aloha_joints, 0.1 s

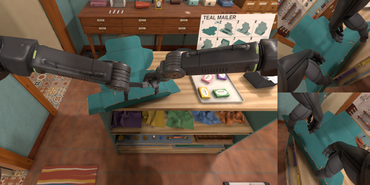R joints 104 33 -118 107 69 -42 49, 524 -58 930, -5 -4 -100, 81 58 -7, 52, tips 12 7 105, 17 71 106, 3 72 105, -10 72 102, -24 74 92. L joints 104 27 -115 116 59 -72 103, 490 53 934, -7 0 -100, -99 -10 7, 51, tips 13 -8 105, 18 -71 106, 4 -71 105, -11 -72 102, -22 -72 93. Torso joints 710. Base. Head 0 50. Camera 131 -2 1375, 64 0 -77, 0 -100 0
[1.817, 0.468, -2.016, 2.016, 1.024, -1.254, 1.803, 0.63, 0.013, -0.008, 0.105, 0.018, -0.071, 0.106, 0.004, -0.071, 0.105, -0.011, -0.072, 0.102, -0.022, -0.072, 0.093, 1.821, 0.585, -2.065, 1.861, 1.210, -0.733, 0.862, 0.65, 0.012, 0.007, 0.105, 0.017, 0.071, 0.106, 0.003, 0.072, 0.105, -0.010, 0.072, 0.102, -0.024, 0.074, 0.092, 0.710, 0.000, 0.000, 0.000, -0.002, 0.872]

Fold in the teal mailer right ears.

[1.826, 0.460, -2.031, 2.016, 1.025, -1.241, 1.814, 0.65, 0.013, -0.007, 0.105, 0.018, -0.072, 0.106, 0.004, -0.072, 0.105, -0.011, -0.072, 0.102, -0.024, -0.074, 0.092, 1.822, 0.585, -2.066, 1.860, 1.216, -0.734, 0.855, 0.65, 0.012, 0.006, 0.105, 0.017, 0.072, 0.105, 0.003, 0.071, 0.105, -0.010, 0.072, 0.102, -0.023, 0.074, 0.092, 0.709, 0.000, 0.000, 0.000, -0.002, 0.872]
